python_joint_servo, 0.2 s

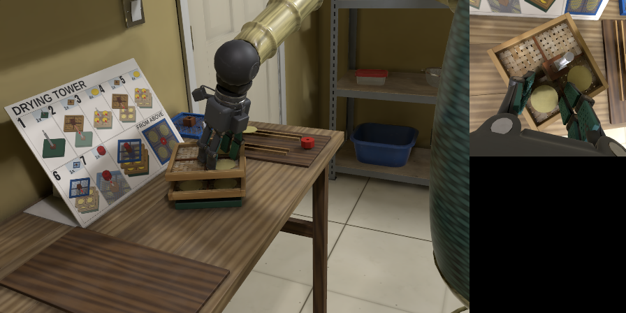R joints 107 27 66 120 -106 -73 103, 658 5 117, 35 -5 -94, -13 -99 0, 56. Torso joints 648. Camera 1 714 560, 59 -69 -43, -78 -63 -7
arm.servo_j([1.873, 0.477, 1.150, 2.099, -1.842, -1.266, 1.802])
arm.gripper.move(0.056)
torso.move(0.648)

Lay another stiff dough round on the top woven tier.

arm.servo_j([1.895, 0.501, 1.174, 2.121, -1.815, -1.288, 1.788])
torso.move(0.649)
